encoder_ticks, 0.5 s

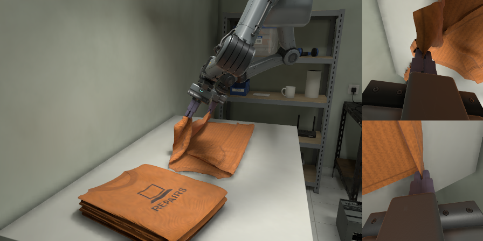R joints -20 32 -20 105 -9 -51 -46, 359 -270 78, 43 0 -90, 90 0 43, 3. L joints 16 41 -69 116 -9 -94 -9, 341 191 166, 39 34 -85, -91 2 -41, 5. Torso joints 640. Base. Camera -10 1310 459, 31 -91 -26, -94 -33 1
1820,2415,1815,3242,1945,1467,1527,3,2225,2515,1265,3372,1943,979,1949,5,640,0,0,2048

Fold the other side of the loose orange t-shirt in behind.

1808,2424,1805,3247,1975,1482,1517,2,2247,2527,1219,3380,1943,976,2001,7,640,0,0,2048
